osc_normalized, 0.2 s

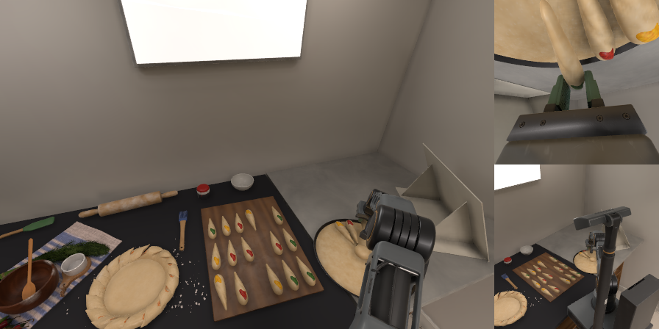R 622 -381 71, 43 -23 -87, 47 88 0, 27. Base. Camera 29 158 739, 84 -8 -54, -9 -100 0

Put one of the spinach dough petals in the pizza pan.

[0.003, 0.002, -0.016, 0.000, 0.000, 0.000, 0.45, 0.000, 0.000, 0.000]
